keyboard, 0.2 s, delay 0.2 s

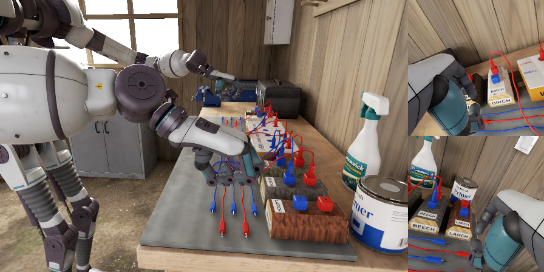R 62 256 425, 27 96 11, 91 -22 -34, 4, tips 24 41 134, 26 75 136, 9 55 93. L 136 236 1200, 27 96 -10, -95 24 -20, 4, tips 24 -41 133, 27 -76 135, 8 -54 93. Base. Camera 377, 0 33 94, 100 0 0

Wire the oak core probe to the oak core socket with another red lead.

R> a10 f9 s8 k7 q3 j4 L> a7 f11 w19 i7 e4 j3
